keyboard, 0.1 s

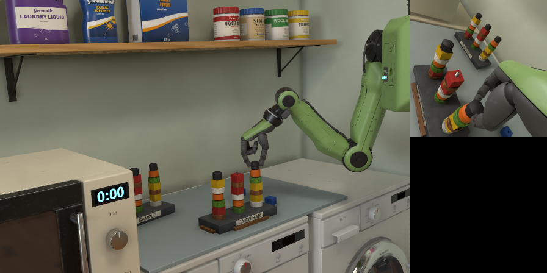R 140 325 1393, 0 100 0, -98 0 17, 12, tips 10 27 125, 18 63 125, 7 45 69, -10 42 62. Base. Camera 508, -1 17 99, 100 5 0

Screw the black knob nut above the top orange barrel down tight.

> x1 thumb -2 -7 1 index -1 7 2
